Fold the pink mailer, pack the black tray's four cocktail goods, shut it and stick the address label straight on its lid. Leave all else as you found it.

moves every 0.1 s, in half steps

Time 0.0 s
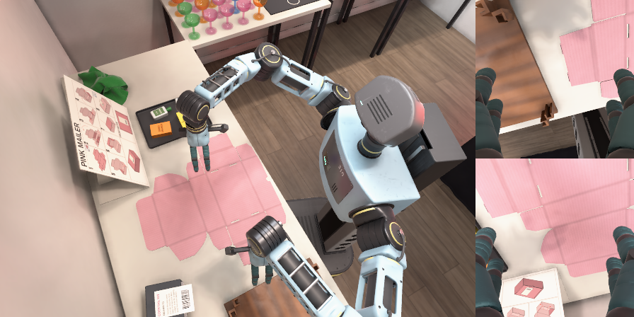C560 R475707376500600500512500401112t519434631i519566631m481566631r481434631e525664433 L520716295500600500488500599112t519566631i519434631m481434631r481566631e574674242

R502498501 L502498501
R502494501 L502494501
R502480501e499484497 L502480501e497482501
R504462502e498464499 L502462501e497464501
R503444503e499446497 L503444503e497444501
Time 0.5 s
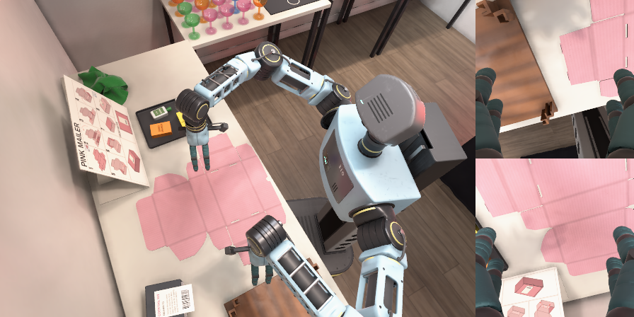C560 R475704376500600500512500401112t519434631i519566631m481566631r481434631e525662432 L520713294500600500488500599112t519566631i519434631m481434631r481566631e574672242

R503432503e500440496 L503432503e497438503
R503430503e500440496 L503430503e497438503
R502434501e500442496 L502434501e497440501
R502440501e499442497 L502440501e497442501
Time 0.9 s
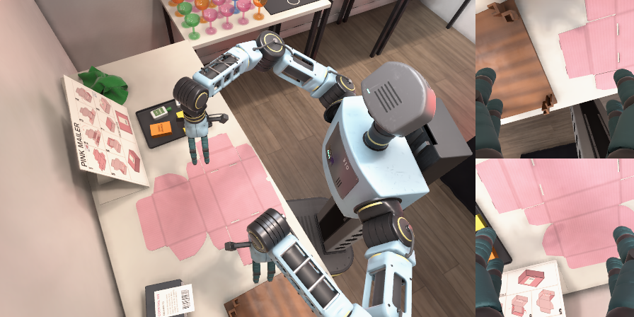C560 R475695376500600500512500401112t519434631i519566631m481566631r481434631e525652432 L520704295500600500488500599112t519566631i519434631m481434631r481566631e574662242

R502452501e498446499 L502452501e498444499
R504468502e497462501 L502468501e498460499
hold
hold
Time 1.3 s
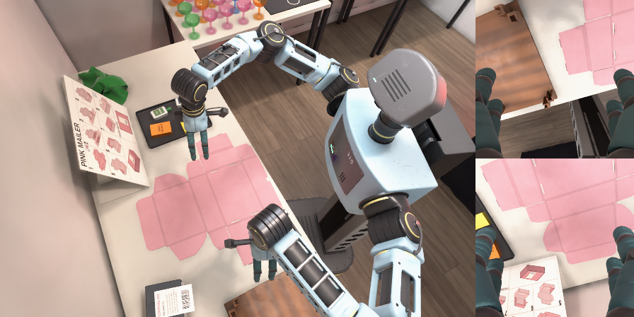C560 R475687376500600500512500401112t519434631i519566631m481566631r481434631e525645433 L520697294500600500488500599112t519566631i519434631m481434631r481566631e574655242

hold
hold
R502498501
R497502501498498504500
R489508499495496506500
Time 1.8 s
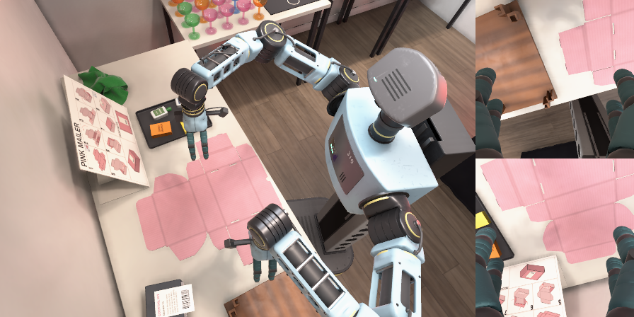C560 R474688376499600500512500401112t519434631i519566631m481566631r481434631e525645433 L520697294500600500488500599112t519566631i519434631m481434631r481566631e574655242

R478518499490494513500
R466526498484492521500
R454534494478488529500
R442536491474482539500
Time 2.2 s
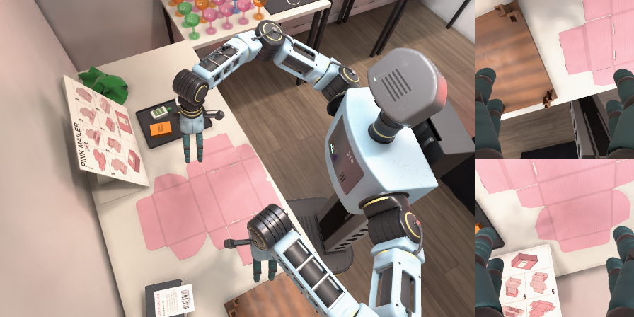C560 R468692375488599491518493402112t519434631i519566631m481566631r481434631e525648436 L520697294500600500488500599112t519566631i519434631m481434631r481566631e574655242

R435536488469478548500
R432530485465472557500
R434518481461466566500e509560572
R440500477457462575500
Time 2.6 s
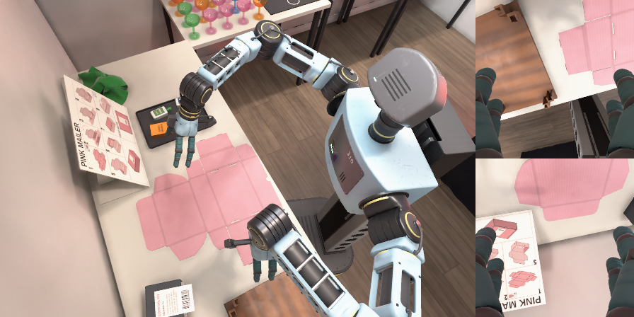C560 R457697372463588470536484408112t519434631i519566631m481566631r481434631e526654446 L520697294500600500488500599112t519566631i519434631m481434631r481566631e574655242

R454480475453456584500
R474452475447456592500
R496422480436462596500e548582592
R523390493427464597500e561586594
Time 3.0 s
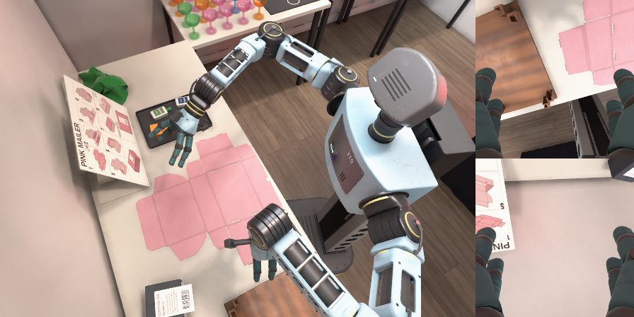C560 R451689367439550439563484424112t519434631i519566631m481566631r481434631e531665459 L520697295500600500488500599112t519566631i519434631m481434631r481566631e574655242

R540378523424472590500e568590586 Le497500501
R533390563428484575500
R519418603436496559500
R514450627449498545500e580572556
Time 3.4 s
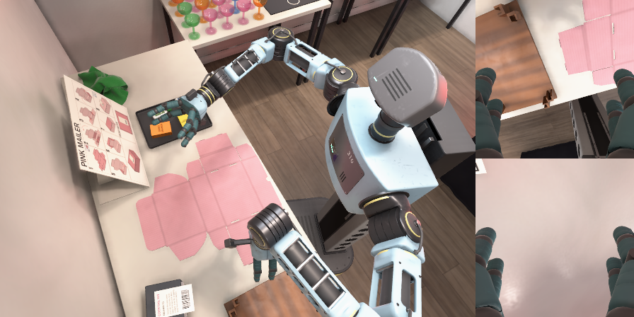C560 R455671376435498424575485436112t519434631i519566631m481566631r481434631e542679472 L520697295500600500488500599112t519566631i519434631m481434631r481566631e574655242

R523476633465496539500e584560552
R542500625482488534500e588538549
R561524607501480527500e588524544
R576548585518474519500e582510537
